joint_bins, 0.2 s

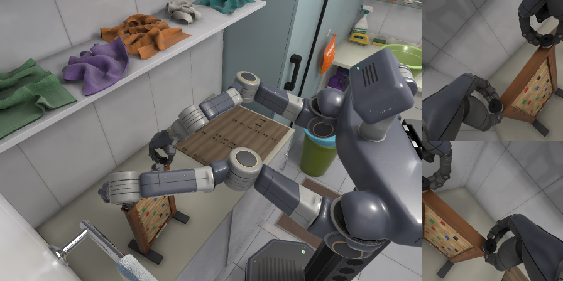R joints 10 103 -84 67 65 -87 67, 621 -26 1139, 0 -1 -100, 98 -20 0, 22, tips 15 29 124, 23 67 125, 6 65 124, -10 43 56, -22 42 51. L joints -18 101 83 43 -59 -86 -63, 690 154 1140, 0 0 -100, -75 66 0, 23, tips 16 -26 125, 24 -64 125, 6 -64 126, -10 -43 57, -21 -41 52. Torso joints 609. Base. Camera 377 571 1852, 9 -70 -70, -99 -14 0

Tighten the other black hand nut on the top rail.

130 128 129 130 128 129 125 16 126 121 130 129 131 129 128 130 129 128 128 128 128 128 128 126 128 127 130 127 129 131 21 128 130 129 129 127 128 128 126 128 128 128 128 128 128 128 128 128 128 128
